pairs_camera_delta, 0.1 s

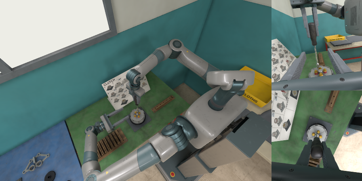R 8 76 925, 7 60 79, 72 52 -46, 29. L -83 168 928, 84 -45 30, 54 65 -54, 70. Base. Camera 1065, -8 -60 -80

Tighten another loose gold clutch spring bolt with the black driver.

R: position x=-5 y=+0 z=+1 rotation rx=-2.5 ry=-21.9 rz=-28.5 grip=-29 | L: position x=+0 y=+0 z=+0 | base forward=+0 left=+0 turn_left=+0.0
